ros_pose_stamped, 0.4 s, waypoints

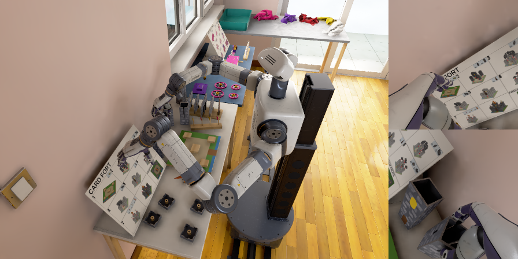R 621 -92 184, 0 0 -100, 90 44 0, 49, tips 15 13 124, 23 78 125, 7 77 125, -10 41 57, -22 42 52. L 598 365 320, 0 0 -100, -100 0 0, 96, tips 15 12 123, 21 -106 124, 4 -106 125, -13 -107 122, -28 -104 102. Base. Camera 276 1000 1060, 11 -75 -65, -99 -13 -2
right_pose: {position: {x: 0.6215, y: -0.0915, z: 0.1844}, orientation: {x: 0.530, y: 0.848, z: 0.001, w: 0.002}}
right_gripper: {position: 0.0493}
right_thumb: {thumb_x: 0.0154, thumb_y: 0.0131, thumb_z: 0.1242}
right_index: {index_x: 0.0233, index_y: 0.0775, index_z: 0.1254}
right_middle: {middle_x: 0.0065, middle_y: 0.0773, middle_z: 0.1252}
right_ring: {ring_x: -0.0097, ring_y: 0.0413, ring_z: 0.0566}
right_little: {little_x: -0.0219, little_y: 0.0417, little_z: 0.0515}
left_pose: {position: {x: 0.5982, y: 0.3655, z: 0.3201}, orientation: {x: 0.707, y: -0.707, z: 0.000, w: 0.000}}
left_gripper: {position: 0.0960}
left_thumb: {thumb_x: 0.0151, thumb_y: 0.0120, thumb_z: 0.1231}
left_index: {index_x: 0.0211, index_y: -0.1057, index_z: 0.1242}
left_middle: {middle_x: 0.0040, middle_y: -0.1062, middle_z: 0.1253}
left_ring: {ring_x: -0.0125, ring_y: -0.1069, ring_z: 0.1215}
left_little: {little_x: -0.0281, little_y: -0.1044, little_z: 0.1022}
base: {forward: 0.0000, left: 0.0000, turn_left: 0.000}

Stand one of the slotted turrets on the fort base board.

right_pose: {position: {x: 0.6214, y: -0.0916, z: 0.2579}, orientation: {x: 0.530, y: 0.848, z: 0.000, w: 0.001}}
right_gripper: {position: 0.0347}
right_thumb: {thumb_x: 0.0160, thumb_y: 0.0219, thumb_z: 0.1235}
right_index: {index_x: 0.0228, index_y: 0.0733, index_z: 0.1250}
right_middle: {middle_x: 0.0064, middle_y: 0.0726, middle_z: 0.1242}
right_ring: {ring_x: -0.0107, ring_y: 0.0435, ring_z: 0.0553}
right_little: {little_x: -0.0215, little_y: 0.0415, little_z: 0.0517}
left_pose: {position: {x: 0.5981, y: 0.3655, z: 0.3200}, orientation: {x: 0.707, y: -0.707, z: 0.000, w: 0.000}}
base: {forward: 0.0000, left: 0.0003, turn_left: 0.000}
